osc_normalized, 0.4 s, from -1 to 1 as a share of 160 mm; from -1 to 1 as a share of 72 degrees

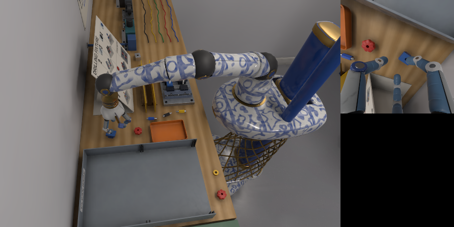R 678 64 71, -2 -2 -100, 98 -18 -2, 48, tips 0 -32 147, 27 16 147, -28 16 147. Base. Camera 607 651 910, -16 -59 -79, -98 17 7

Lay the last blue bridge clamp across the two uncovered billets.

[0.095, 0.050, -0.084, 0.008, -0.002, -0.073, 0.33, 0.000, 0.000, 0.000, 0.000, 0.000, 0.000, 0.000, 0.000, 0.000, 0.000, 0.000, 0.000]
